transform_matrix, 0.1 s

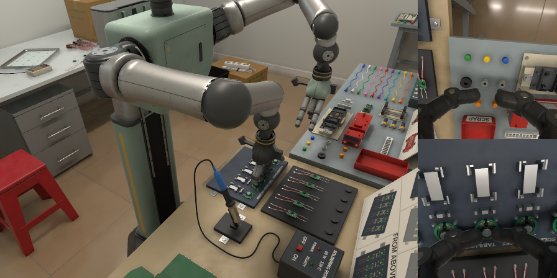R 394 32 12, 0 5 -100, 1 100 5, 9, tips 0 -14 129, 23 102 129, 0 12 131, -23 103 129. L 463 286 136, 1 0 -100, 2 100 0, 15, tips 0 17 129, 23 -103 129, 0 -16 130, -23 -102 129. Base. Camera 698 -694 711, -48 67 -57, 83 56 -4
right matrix: -1.000 0.008 -0.005 0.394 0.008 0.999 0.051 0.032 0.005 0.051 -0.999 0.012; gripper: 0.009; thumb: 0.000 -0.014 0.129; index: 0.023 0.102 0.129; middle: 0.000 0.012 0.131; ring: -0.023 0.103 0.129
left matrix: -1.000 0.017 0.008 0.463 0.017 1.000 0.002 0.286 -0.008 0.002 -1.000 0.136; gripper: 0.015; thumb: 0.000 0.017 0.129; index: 0.023 -0.103 0.129; middle: 0.000 -0.016 0.130; ring: -0.023 -0.102 0.129
base: 0.000 0.000 0.000

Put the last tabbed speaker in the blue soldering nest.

right matrix: -1.000 0.008 -0.005 0.394 0.008 0.999 0.051 0.031 0.005 0.050 -0.999 0.011; gripper: 0.005; thumb: 0.000 -0.013 0.128; index: 0.023 0.104 0.128; middle: 0.000 0.010 0.130; ring: -0.023 0.103 0.128
left matrix: -1.000 0.017 0.008 0.463 0.017 1.000 0.001 0.286 -0.008 0.001 -1.000 0.136; gripper: 0.016; thumb: 0.000 0.018 0.128; ring: -0.023 -0.102 0.130
